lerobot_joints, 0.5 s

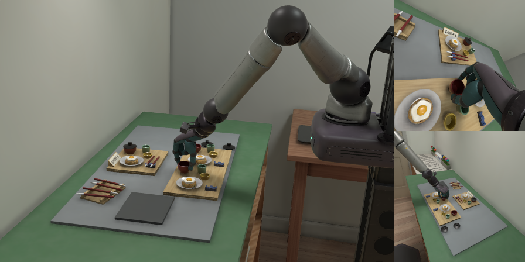R joints -49 57 -40 109 7 2 55, 547 68 52, 0 0 -100, 85 -53 0, 25, tips 15 19 124, 15 73 125, 7 45 63, -10 42 56, -22 42 51. Torso joints 775. Base. Camera 211 1467 689, 20 -92 -34, -98 -22 3
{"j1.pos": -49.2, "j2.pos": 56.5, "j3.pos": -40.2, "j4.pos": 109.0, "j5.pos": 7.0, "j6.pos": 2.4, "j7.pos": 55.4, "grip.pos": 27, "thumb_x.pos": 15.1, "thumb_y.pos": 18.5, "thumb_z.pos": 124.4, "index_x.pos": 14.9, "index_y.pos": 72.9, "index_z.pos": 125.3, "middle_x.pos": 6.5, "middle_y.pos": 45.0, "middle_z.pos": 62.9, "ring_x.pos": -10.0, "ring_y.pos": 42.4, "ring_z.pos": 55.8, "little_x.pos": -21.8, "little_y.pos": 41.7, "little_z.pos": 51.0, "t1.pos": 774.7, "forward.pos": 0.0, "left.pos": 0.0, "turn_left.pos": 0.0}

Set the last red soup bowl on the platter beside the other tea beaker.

{"j1.pos": -48.3, "j2.pos": 57.5, "j3.pos": -39.3, "j4.pos": 108.6, "j5.pos": 7.2, "j6.pos": 1.6, "j7.pos": 55.4, "grip.pos": 11, "thumb_x.pos": 15.1, "thumb_y.pos": 23.5, "thumb_z.pos": 123.4, "index_x.pos": 14.9, "index_y.pos": 67.9, "index_z.pos": 124.3, "middle_x.pos": 6.6, "middle_y.pos": 44.2, "middle_z.pos": 63.5, "ring_x.pos": -10.4, "ring_y.pos": 41.9, "ring_z.pos": 56.0, "little_x.pos": -21.3, "little_y.pos": 41.7, "little_z.pos": 50.9, "t1.pos": 774.7, "forward.pos": 0.0, "left.pos": 0.0, "turn_left.pos": 0.0}
